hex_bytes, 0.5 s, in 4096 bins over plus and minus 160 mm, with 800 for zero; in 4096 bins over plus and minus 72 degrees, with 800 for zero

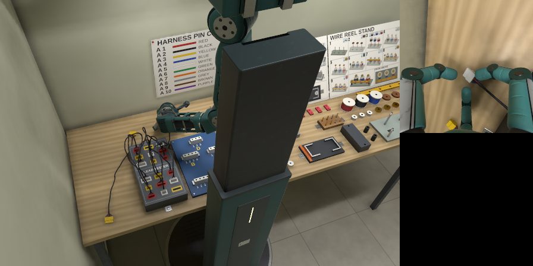R -118 1127 1056, -2 91 42, 4 42 -91, 34, tips 0 -26 136, 22 13 137, -22 12 136. Base. Camera 1924, 1 75 67, 100 -2 0

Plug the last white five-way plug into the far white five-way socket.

80C81388A7FE7FC7FDC47800800800800800800800800800800800800
